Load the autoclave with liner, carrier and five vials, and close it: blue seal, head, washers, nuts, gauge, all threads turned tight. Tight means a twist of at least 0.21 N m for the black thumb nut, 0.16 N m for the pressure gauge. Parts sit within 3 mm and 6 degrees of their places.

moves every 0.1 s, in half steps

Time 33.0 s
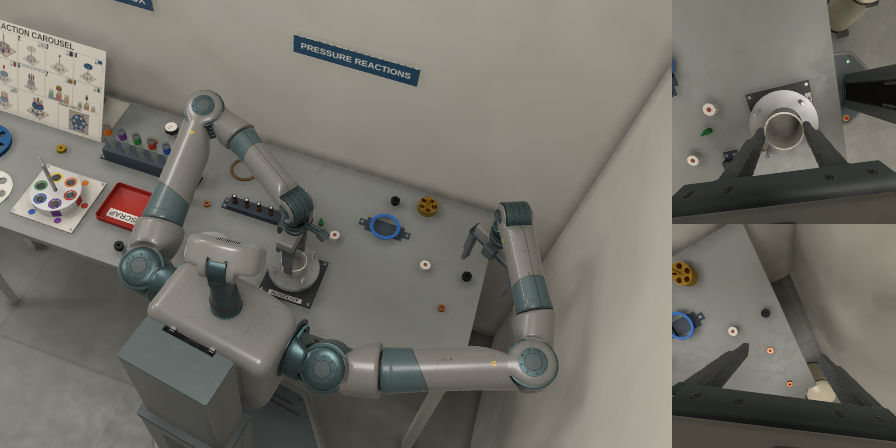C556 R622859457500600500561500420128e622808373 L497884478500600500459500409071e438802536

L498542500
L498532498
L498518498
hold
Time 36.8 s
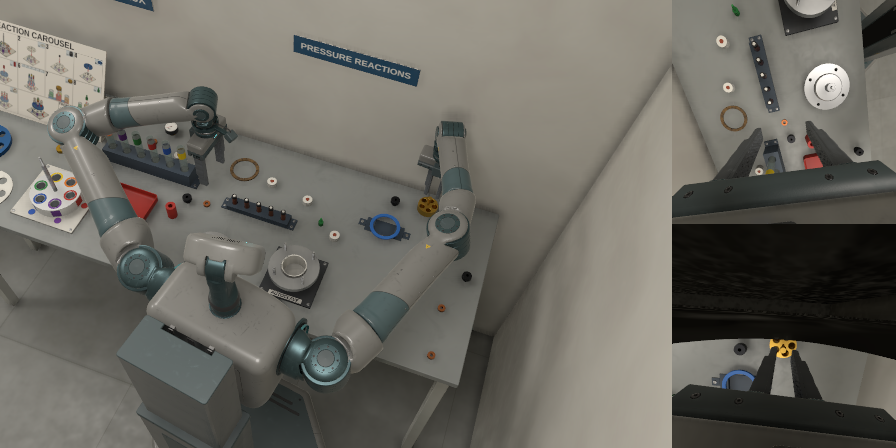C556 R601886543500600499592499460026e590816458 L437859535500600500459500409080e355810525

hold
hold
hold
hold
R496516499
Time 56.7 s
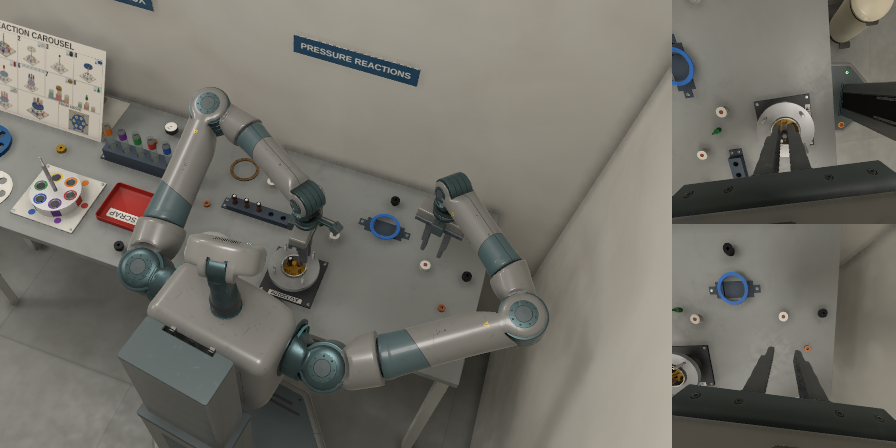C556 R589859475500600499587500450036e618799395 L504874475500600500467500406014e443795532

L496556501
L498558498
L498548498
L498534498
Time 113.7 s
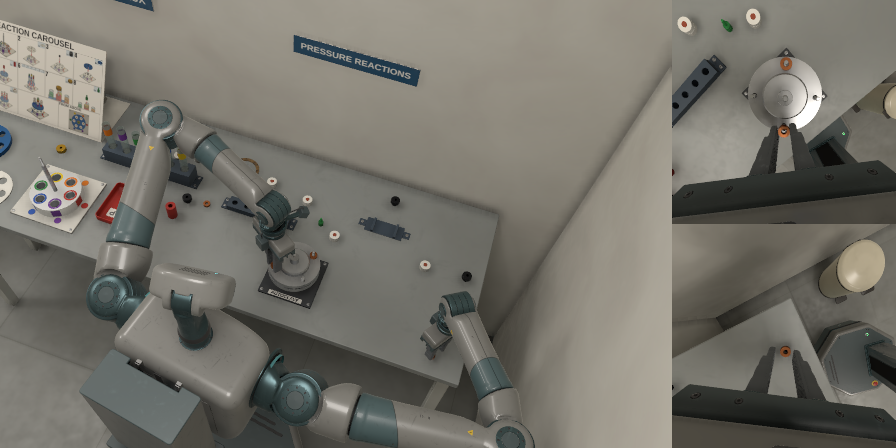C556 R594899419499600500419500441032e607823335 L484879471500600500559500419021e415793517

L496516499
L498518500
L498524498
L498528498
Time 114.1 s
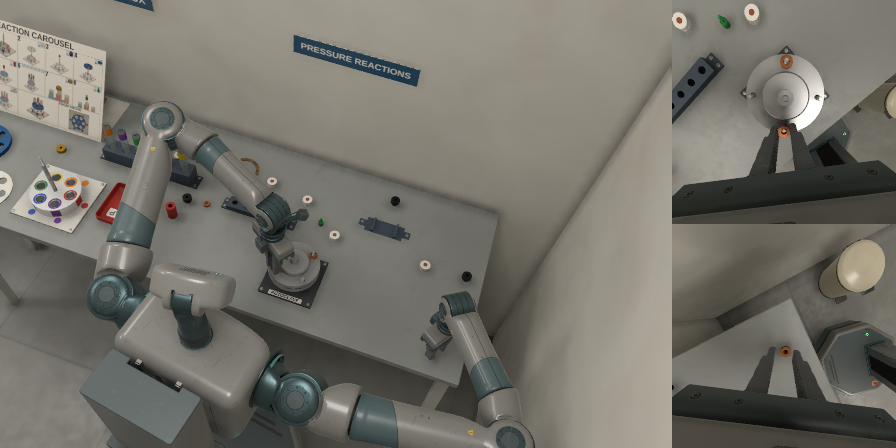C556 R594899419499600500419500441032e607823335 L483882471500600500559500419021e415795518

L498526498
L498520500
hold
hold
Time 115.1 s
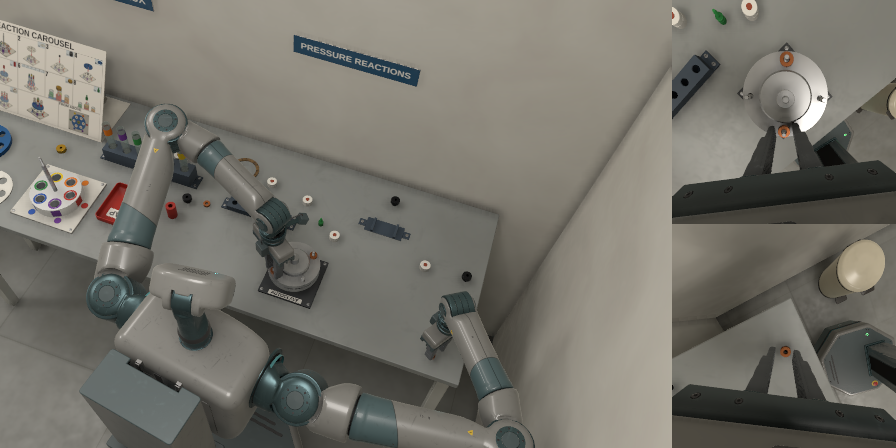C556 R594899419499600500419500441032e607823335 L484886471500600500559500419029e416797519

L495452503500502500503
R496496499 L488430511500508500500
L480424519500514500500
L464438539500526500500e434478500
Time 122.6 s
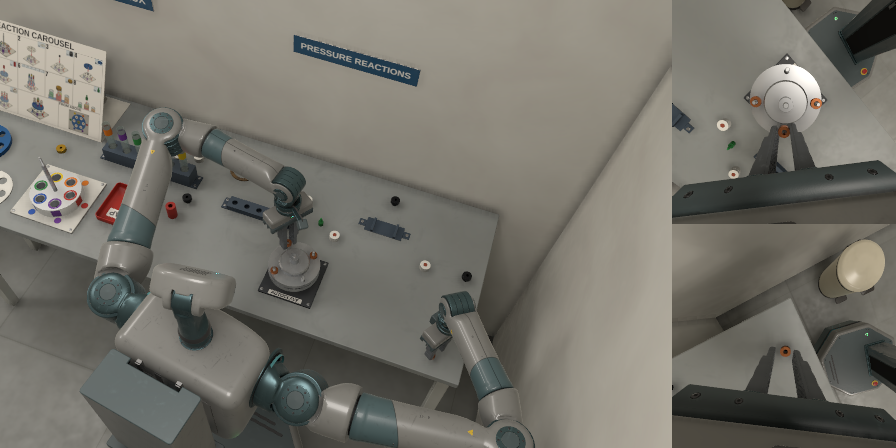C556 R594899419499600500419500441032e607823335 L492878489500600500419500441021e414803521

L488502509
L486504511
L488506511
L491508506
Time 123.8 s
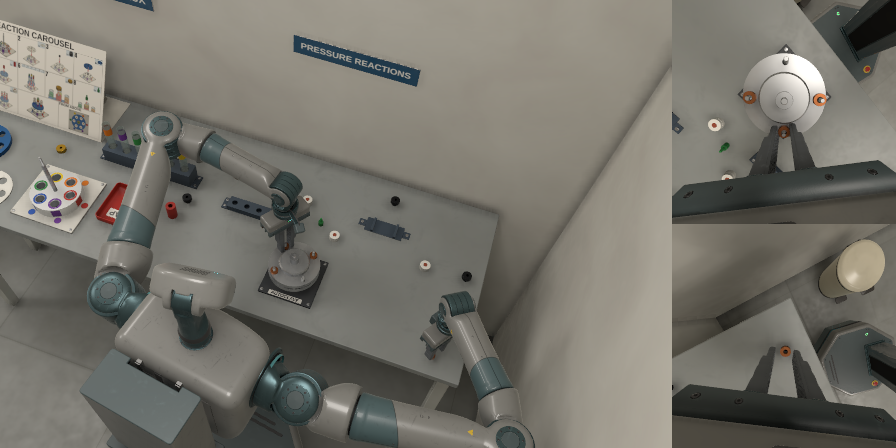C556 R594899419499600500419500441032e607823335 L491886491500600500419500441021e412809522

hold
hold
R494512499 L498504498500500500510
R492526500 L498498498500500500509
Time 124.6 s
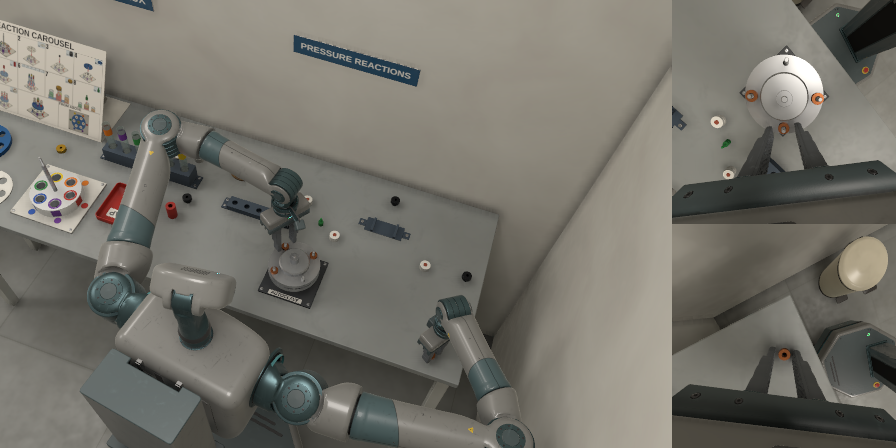C556 R593905419499600500419499441032e607824336 L490881491500600500420500440040e411806522

L455448528500456500500
R498502498 L435472541500438500500
L417498551500420500500
R496496501 L407514560500410500500
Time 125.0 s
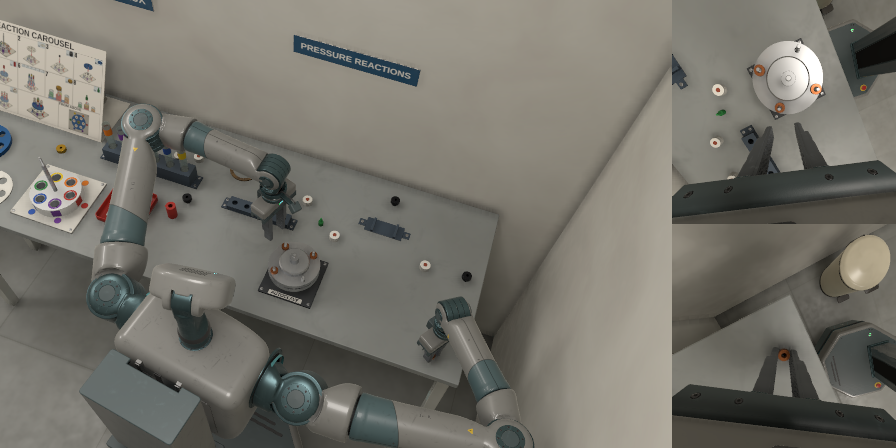C556 R593905419499600501419500441021e607824335 L481874497500600500443500418040e400801522

R492476502 L401524563500404500500e393508497
R483450508 L401526563500402500500
R464426522 L399526561500402500500
R441418538 L399526563500402500500
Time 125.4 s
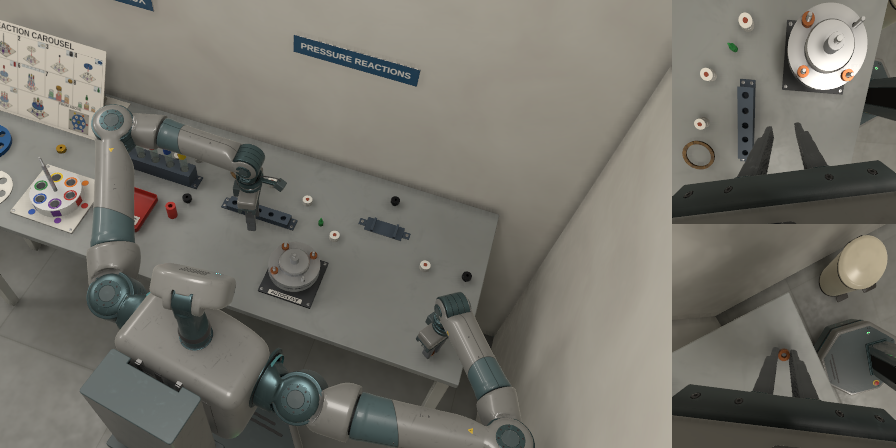C556 R591899420499600501419500441021e607823336 L465879508501600500496500400040e381803521

R414426554 L399528563500402500500
R395440564 L399530563500402502500e405520480
R382456569 L401530563500402502500e411518477
R376466568e497432636 L401528563500400502500e412520472
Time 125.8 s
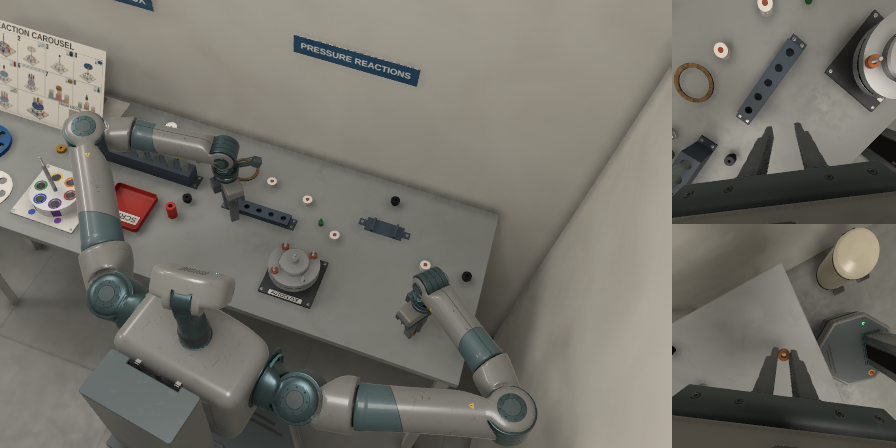C556 R575889431500600501419501441021e609813352 L448884519500600500551500414040e364807517

R371474567e488434642 L401528563500400500500e414524472
R371476565500500502500e480438644 L399528563500402500500
R369478564e471444646 L399528563500402500500
R368480562e461448648 L401528561500402502500
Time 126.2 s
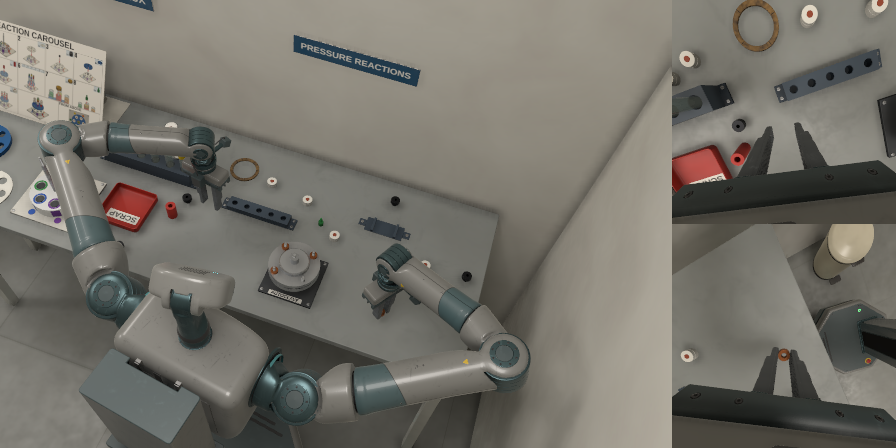C556 R554885442500600501419500441021e606802376 L432889529501600499590499456040e349811512

R368480560e452450646 L405528560502404502500
R367480556e442452644 L410526557502410502500
R367480554e433456640 L422524548502424502500
R366480550e423460636 L439518538500440500500
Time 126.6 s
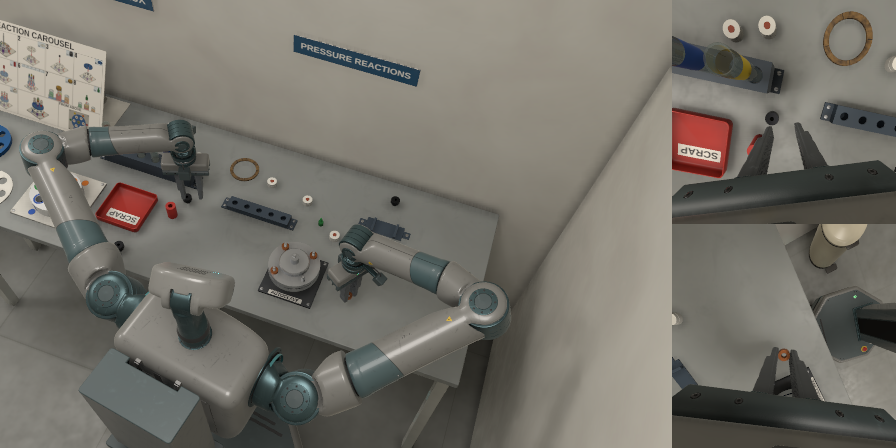C556 R532882452500600500419500441021e597793401 L417894539500600500600500508040e339815507

R371480547e419464624 L462512523500462500500
R380482541e420468610
R399484533e428476590
R419488524500500502500e441484568
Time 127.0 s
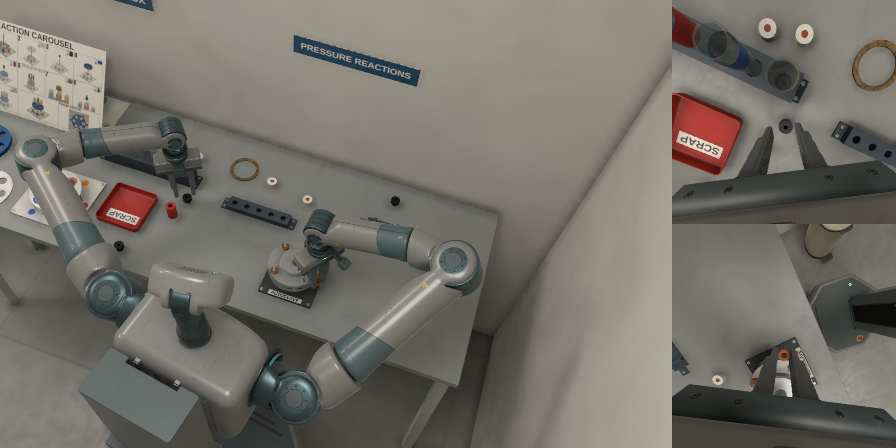C556 R511879460500600501419501441021e583787420 L412896543500600500597500524040e336816505

R450492513e464492541
hold
hold
hold
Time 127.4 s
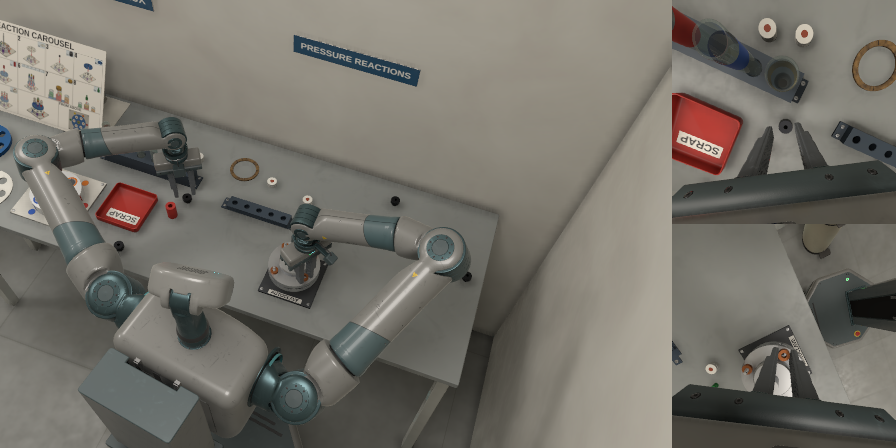C556 R505878462500600501419500441021e578786425 L412896543500600500597500524040e336816505

hold
hold
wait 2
R503500497 L503496495
hold
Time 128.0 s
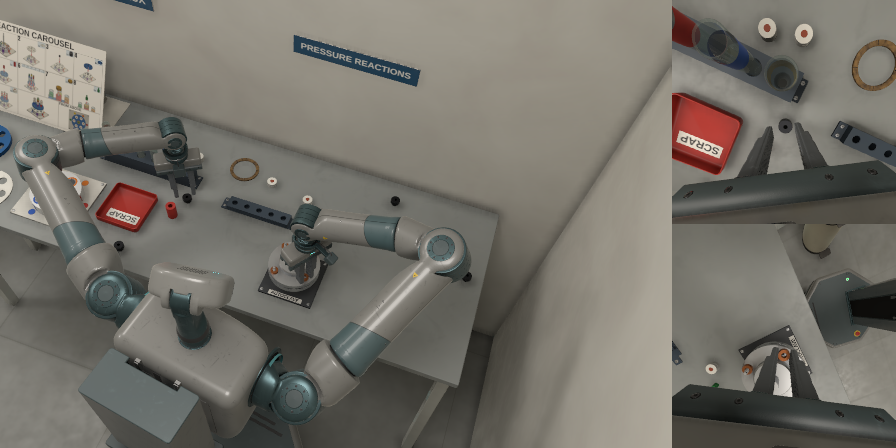C556 R505878462499600501419500441021e578786425 L412896542500600500597500524040e336816505

hold
hold
R501498496
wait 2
R497500505
R494500510
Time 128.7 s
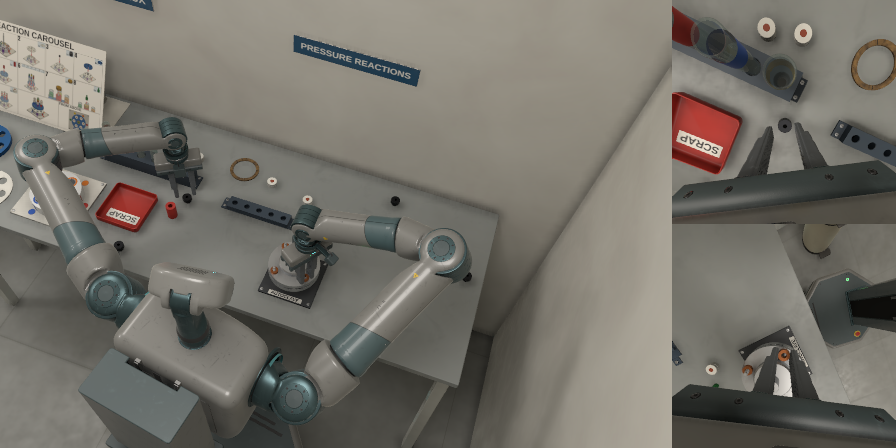C556 R505878462500600501419500441021e578786425 L412895542500600500597500524040e336816505

R492504512
R494506510
R497508505
R498510500
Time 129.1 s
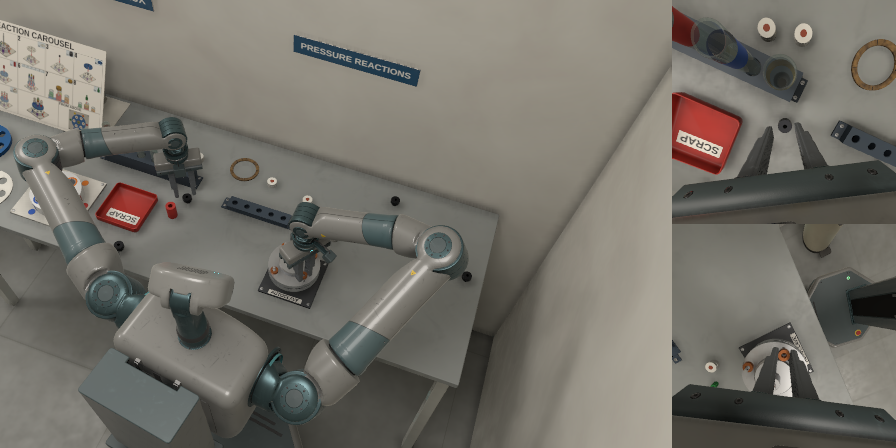C556 R504879464500600500419500441021e577787427 L412895542500600500597500524040e336816505

R500512498
R499518496
R500522498
R502528498
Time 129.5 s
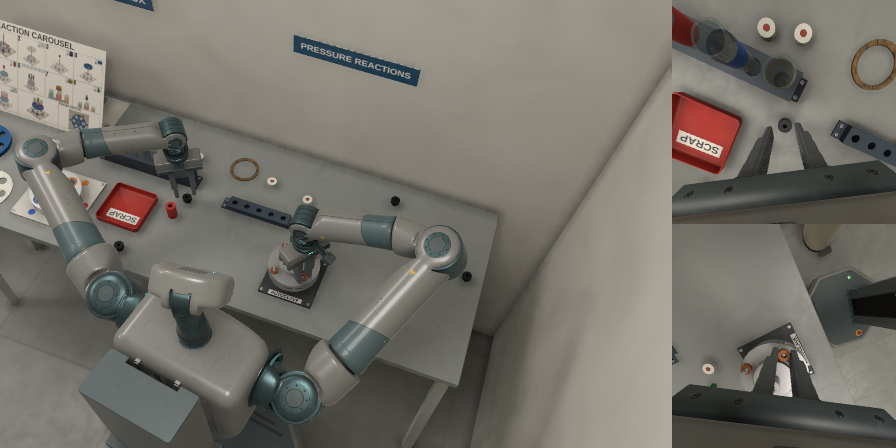C556 R504882464500600500419500441021e577789428 L412895542500600500597500524040e336816505

R502526498
R501522496
hold
hold
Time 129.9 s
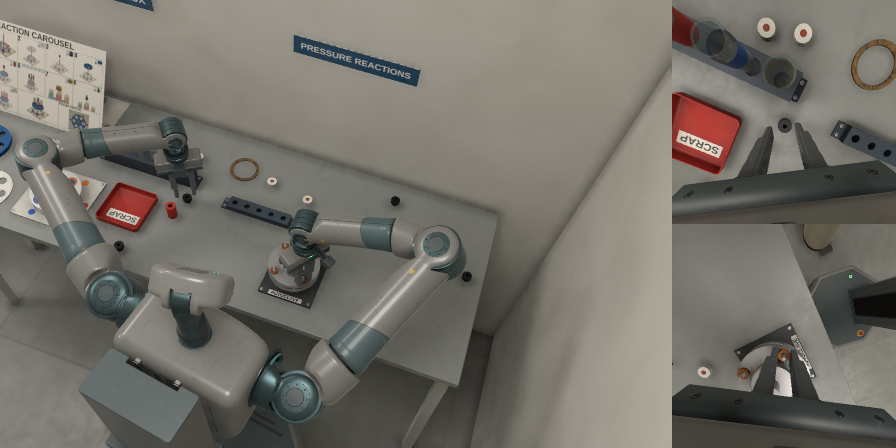C556 R504886464500600501419500441021e577791430 L412895542500600500597500524040e336816505

hold
R502500498500500500510 L502516500
R502496498500500500509 L505530503
R502474498 L504540501
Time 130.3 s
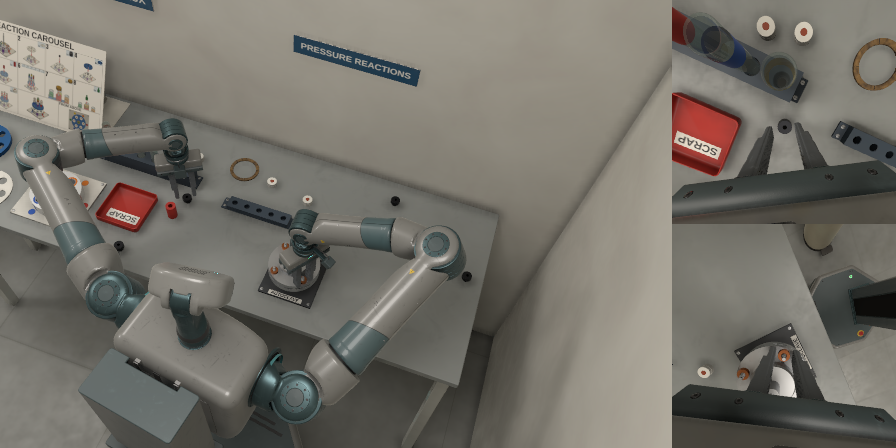C556 R504886464500600501419500441030e577791430 L412898542500600500597500524040e336817506

R506448499500498500510 L502536502
R518426500500494500500e511464465 L500524498
R533422501500490500500e521468454 L500514498502500500470
R563438507500482500500e538486442 L502506498
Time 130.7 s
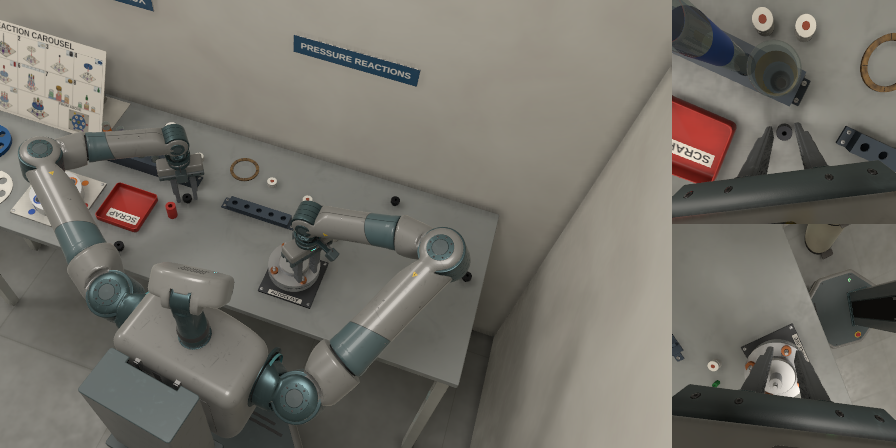C556 R506876465500600501421500439040e579786425 L412903543500600500597500524035e337819507

R590462509500472500500e556514437
R616490513500464500500e567536432
R631508516500460500500e568550430 L503496497
R637520517500460500500e565556430 L507478494500498500500
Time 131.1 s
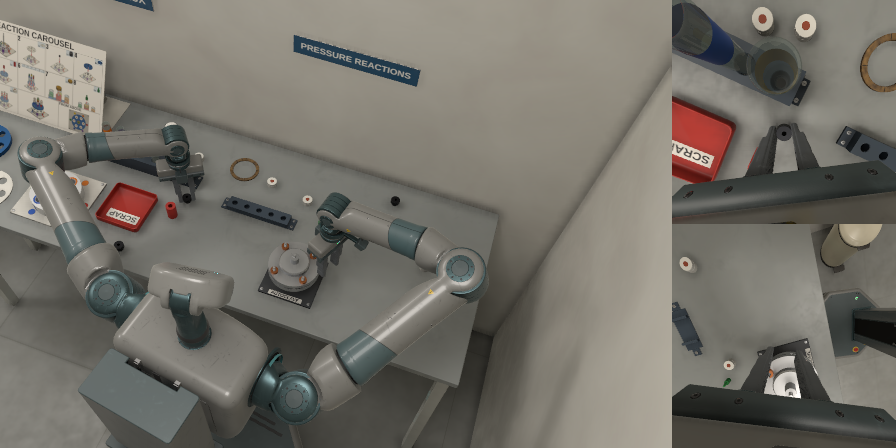C556 R520872466499600500431500428040e589790413 L412903543500600501597500524027e337819507

R641522516500458498500e559556434 L512454489500496500500
R640524514502458498500e550552438 L530430477500492500500
R640524514502458498500 L550418464500488500500
R640526514502458498500 L575426449500480502500
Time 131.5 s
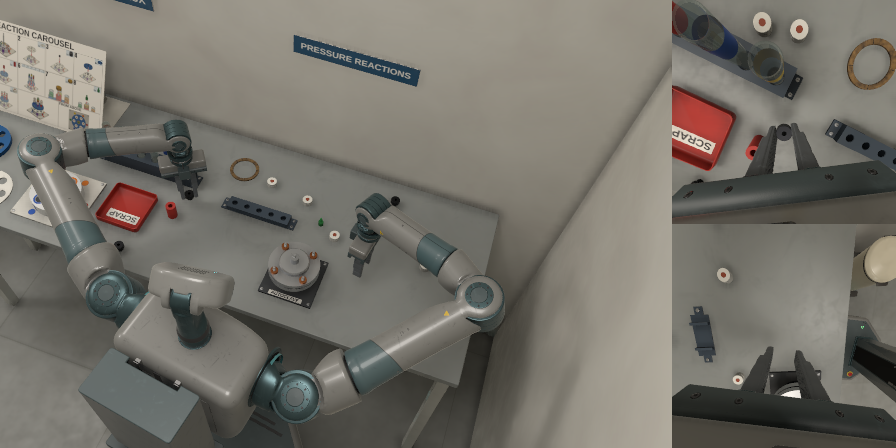C556 R546876470499600500453500412040e598799402 L417894540500600501596499528027e338816507

R641524516500458500500 L592438437498476502500e569454532
R639524516502456498500 L605454430498472500500e584454537
R639524516502456498500 L608464425498472500500e592456537
R639524516502456498500 L610470424500470498500e596460534
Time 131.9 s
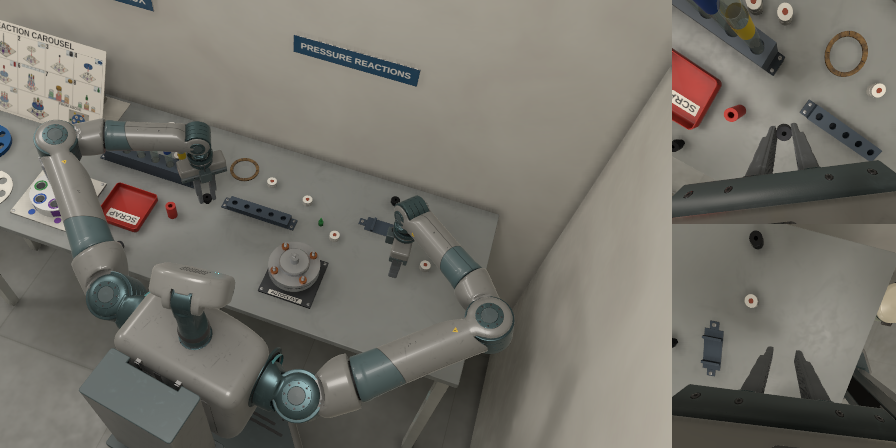C556 R570881473498600500476499403040e603806394 L433885530499600500591501542027e351808512

R639524516502458498500 L612474424500470498500e601462533
R639524516500458498500 L612476424500470498500e609462529
R637524517502458498500 L612478422500470498500e616464526
R637528517502458498500 L612478424500470498500e619464521
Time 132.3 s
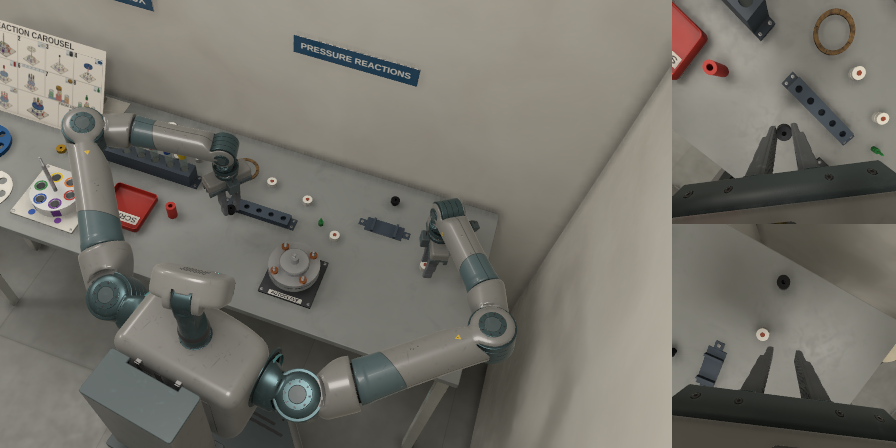C556 R593885476498600499501499400040e605811392 L452881517499600500582500557027e368801517

R635532517502458498500 L612480422500470498500e626466515
R629536517502460498500 L610478424500470500500e627466509
R616538517502464498500 L610480424500470498500e627464501
R597534513502470498500 L605480430500472498500e622470496
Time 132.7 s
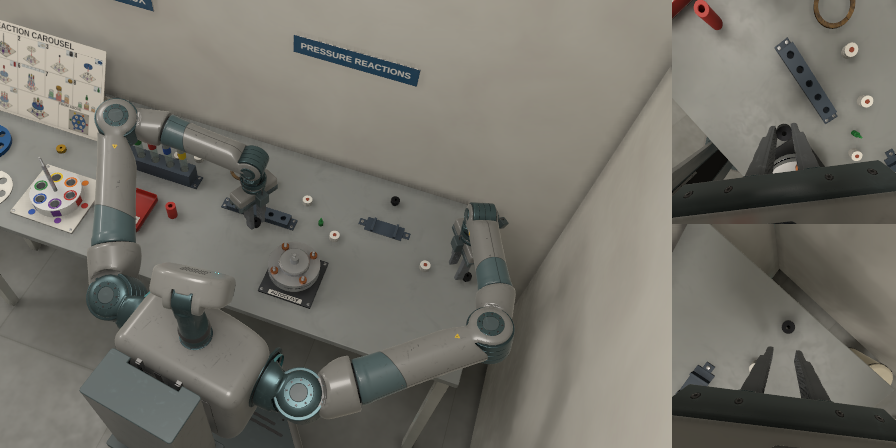C556 R616891479498600499524500403040e605817394 L471878505499600500571500571027e389794519

R574526512502476498500 L596480434500474498500e613474491
R543514509502484498500 L580484443500478498500e596482489
R517506504 L562486456500484498500
L537492471500490498500
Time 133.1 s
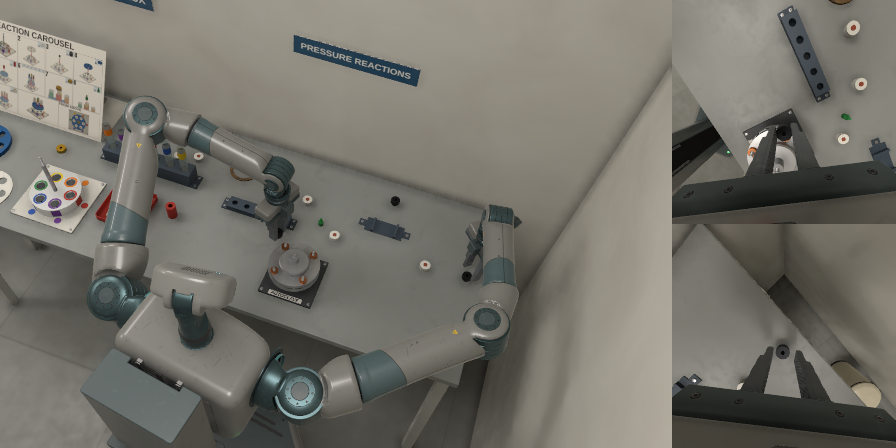C556 R626895480498600499534500406040e604820398 L486876495499600500560500580027e406790517

hold
hold
L498498498
hold
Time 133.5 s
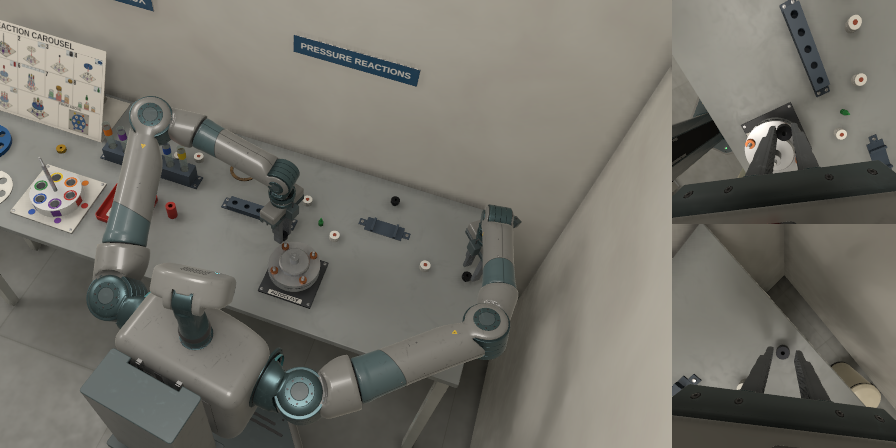C556 R626895480499600500534500406040e604819398 L488875493500600500559500581027e409789517

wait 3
R494496501 L496498501
R494494501 L494498501
hold
hold
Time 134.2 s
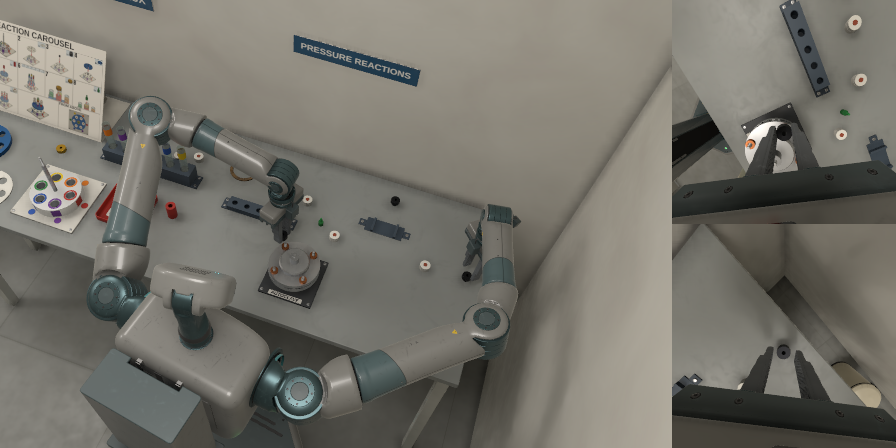C556 R625895480499600500534500406040e604819398 L488875493500600500559500581027e408789517

hold
hold
L505500493
L510500490
L512502487
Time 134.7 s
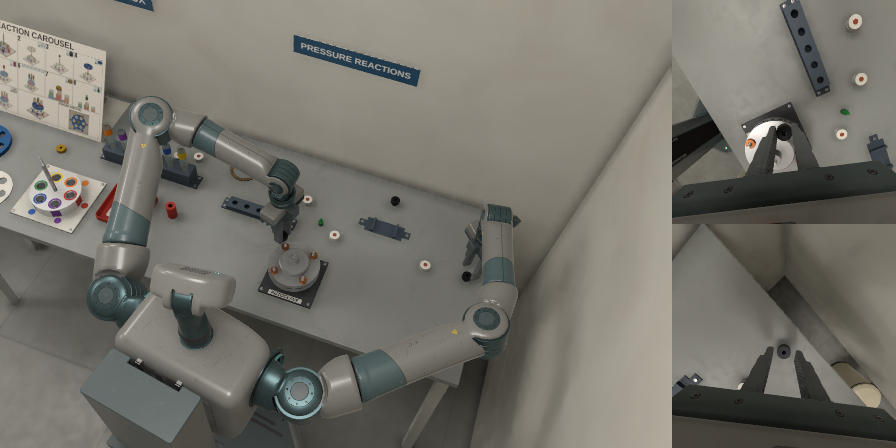C556 R625895480499600500534500406040e604819398 L489876493500600500559500581027e409789517

R498498498 L510504490
L505508493
L501510496
L498514498
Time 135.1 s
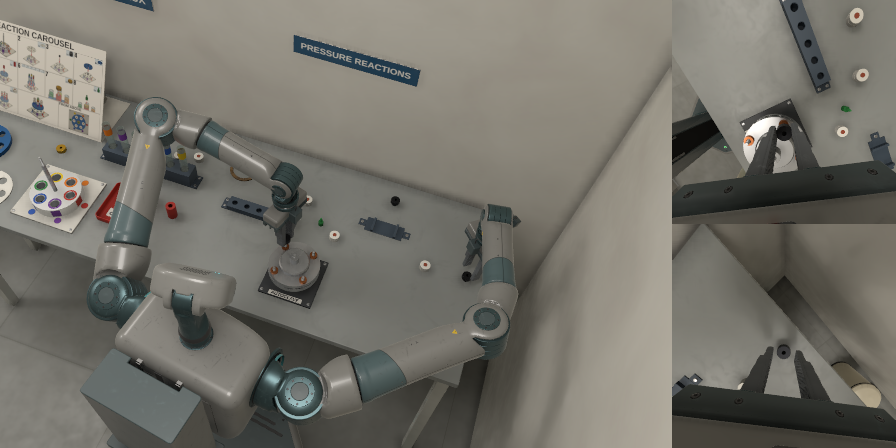C556 R625895480499600500534500406040e604819398 L490877491500600500559500581027e411790517

L498516498
L498516498
L498516498500508500500
L498510500500548500500
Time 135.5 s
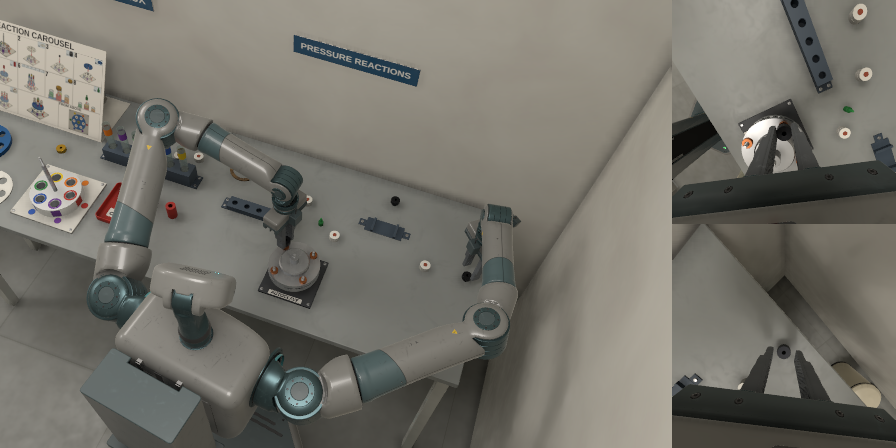C556 R625895480499600500534500406040e604819398 L490880491500600500559500580027e412792517

L498504500500594500500e502526510
L500504500500628500500
L500504498500642500500
L500504498500648500500
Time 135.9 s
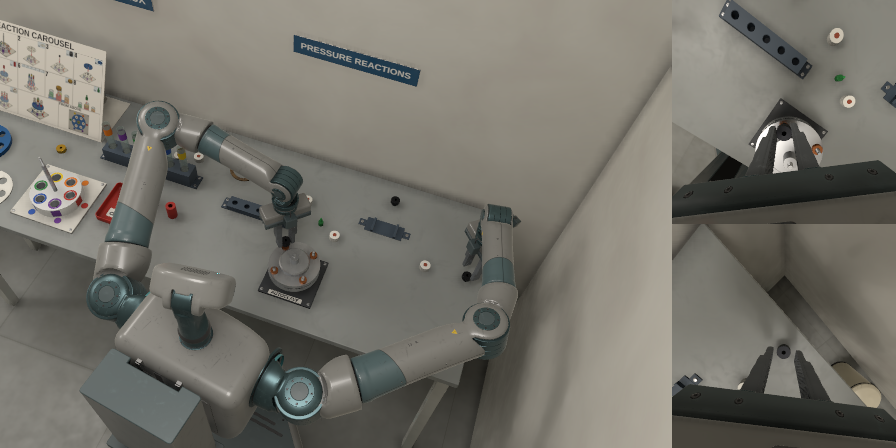C556 R625895480499600500534500406040e604819398 L490880491500600500595500532027e412796519

L498504498500648500500e501538512
L498504498500650500500
L498504498500648500500
L498504498500650500500e500536510
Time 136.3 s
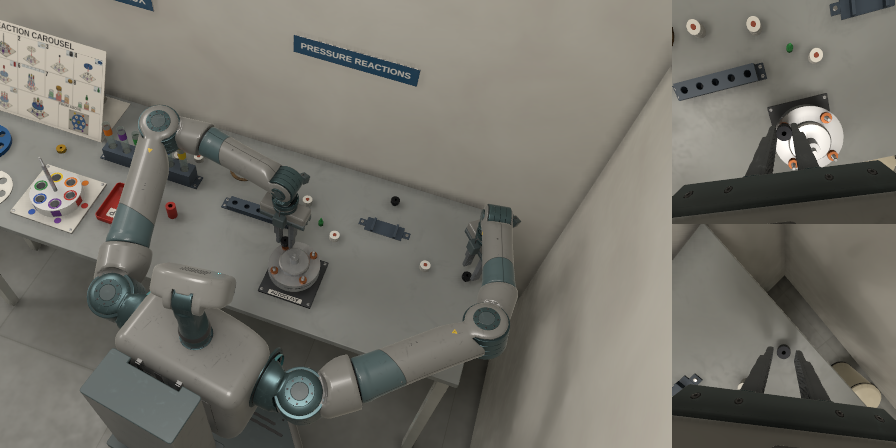C556 R625895480499600500534500406040e604819398 L491880491500600500586500449027e411802521

L498504498500648500500
L498504498500648500500
L498504498500648500500e502532508
L498504498500650500500
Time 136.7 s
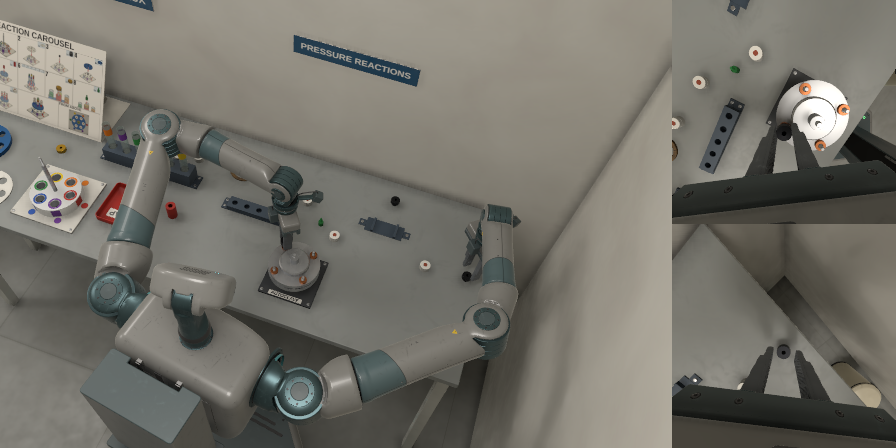C556 R625895480499600500534500406040e604819398 L491880491500600500518500402027e412806522

L498504498500650500500
L496504499500650500500e501530506
L496504499500648500500
L496504499500648500500
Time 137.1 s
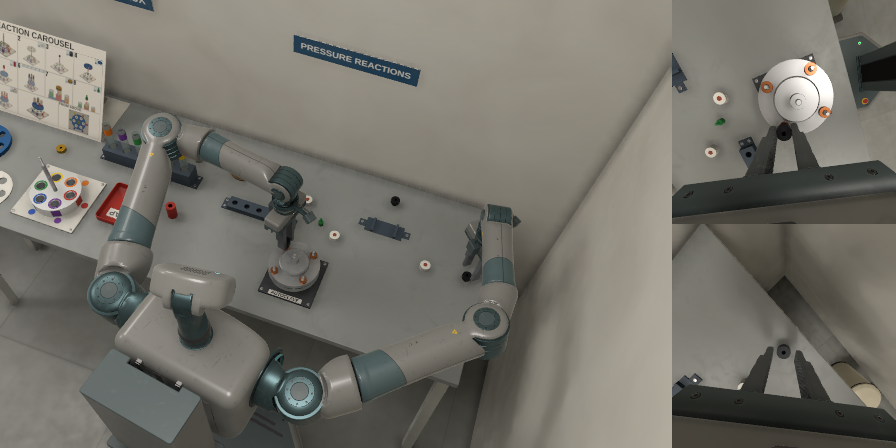C556 R625895480499600500534500406040e604819398 L491880491500600500437500422027e412810523

L496504499500648500500e505524503
L496504499500650500500
L496504501500650500500
L496504501500650500500
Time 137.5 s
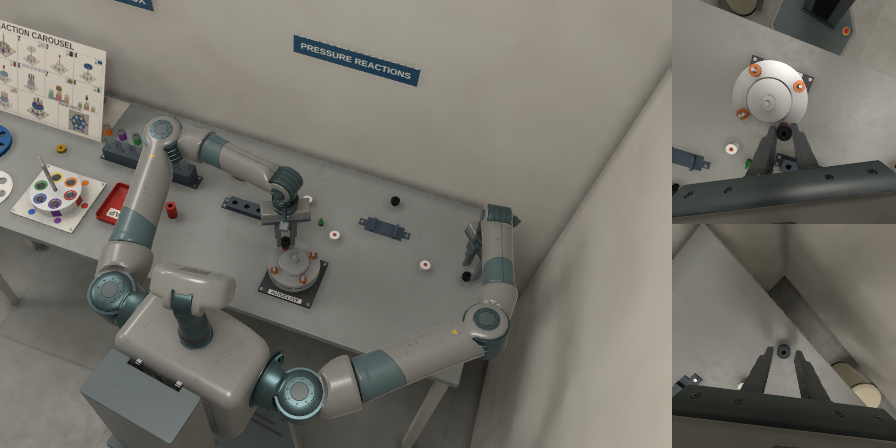C556 R625895480499600500534500406040e604819398 L491880491500600500400500496027e412814523

L496504501500648500500e503526503
L496504501500648500500
L498504500500648500500
L498504500500650500500e504520501
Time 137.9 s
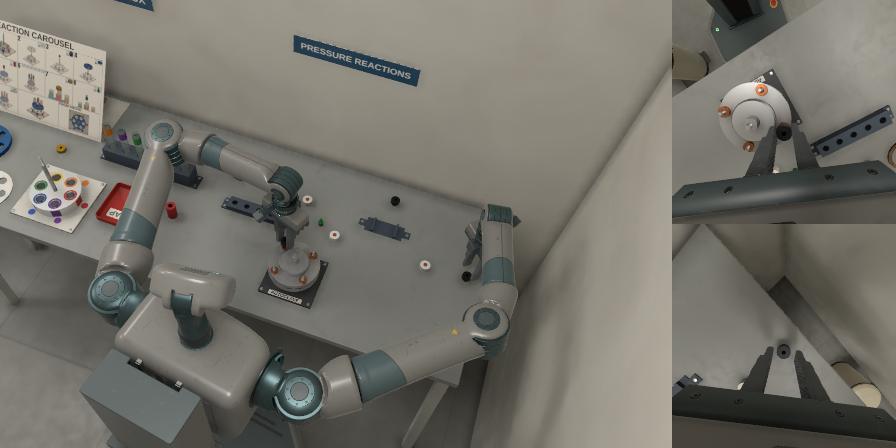C556 R625895480499600500534500406040e604819398 L490880491500600500431500573027e412818524

L498504500500650500500
L498504500500648500500
L498504500500614500500
L498504500500568500500
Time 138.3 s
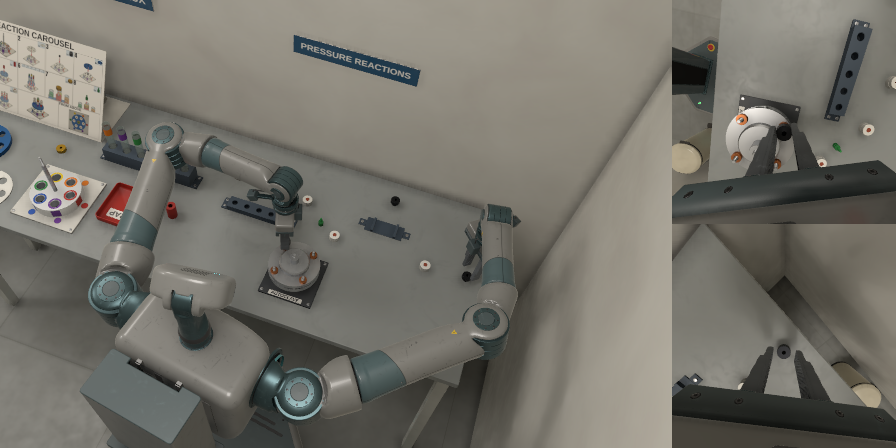C556 R625895480499600500534500406040e604820398 L490880491500600500506500600027e413820524

hold
hold
hold
L498504500500502500500
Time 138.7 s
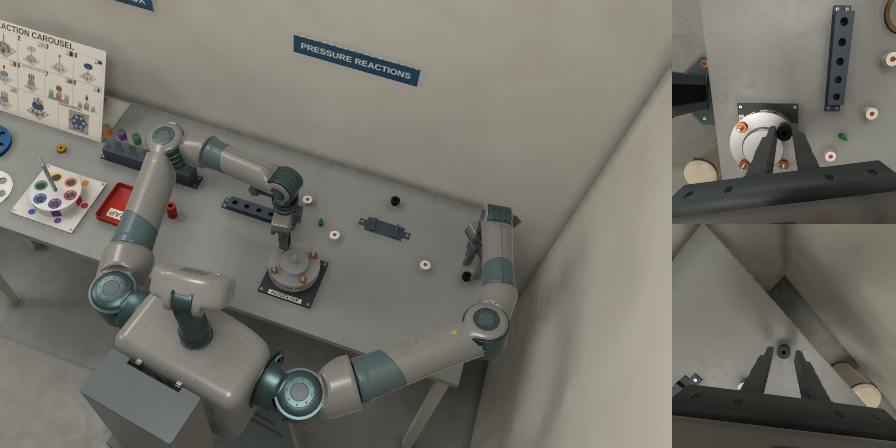C556 R625895480499600500534500406040e604820398 L490880491500600500518500598027e413821524

hold
hold
hold
L500504498500452500510
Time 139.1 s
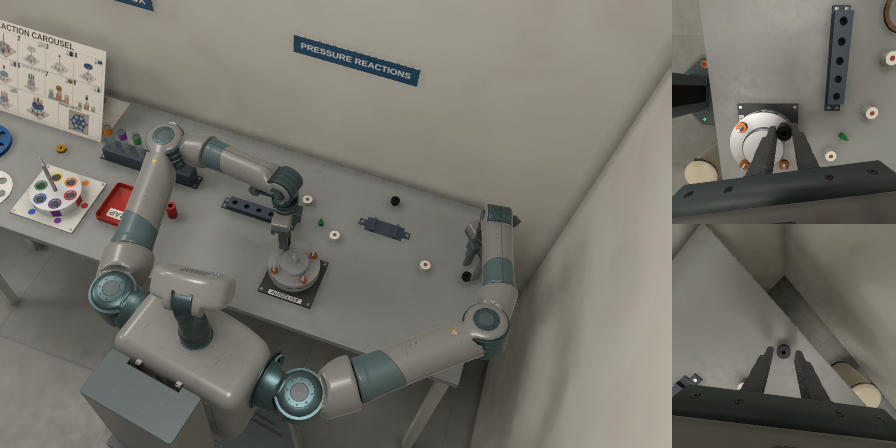C556 R625895480499600500534500406040e604820398 L490880491500600500518500598027e413821524

L500504498500406500500e500492500
L500502498500368500500
L498496498500358500500
L496498499500354500500e498484498
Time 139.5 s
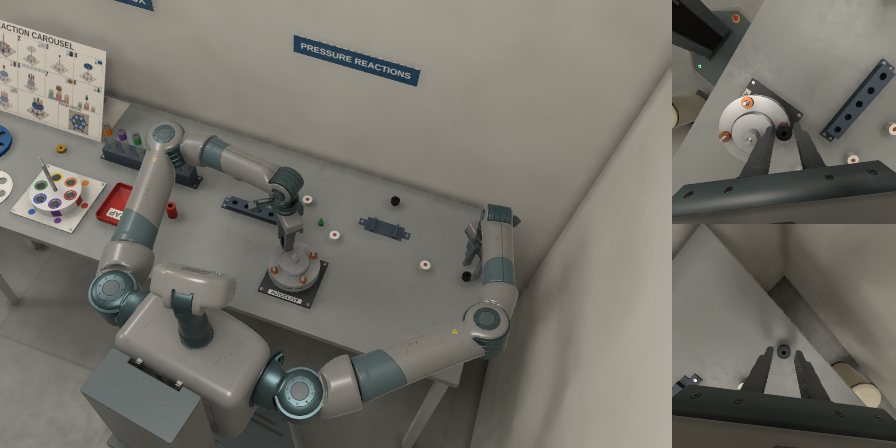C556 R625895480499600500534500406040e604819398 L490881491499600499449500586037e413819524

L498498498502354500500
L498498500502354500500
L498498498500354500500e499478496
L498498498500354500500
